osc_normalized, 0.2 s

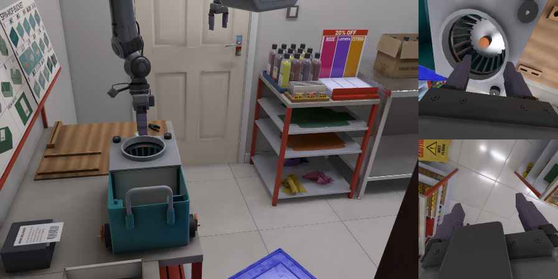R 502 -329 389, 0 0 -100, 0 -100 0, 94. L 33 537 230, -22 13 -97, 83 -50 -25, 58. Base. Camera -875 1177 795, 60 -64 -48, -72 -70 4

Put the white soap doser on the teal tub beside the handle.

[0.000, 0.000, 0.000, 0.000, 0.000, 0.000, -1.00, 0.200, -0.129, -0.043, -0.033, -0.053, 0.011, -0.24, 0.000, 0.000, 0.000]
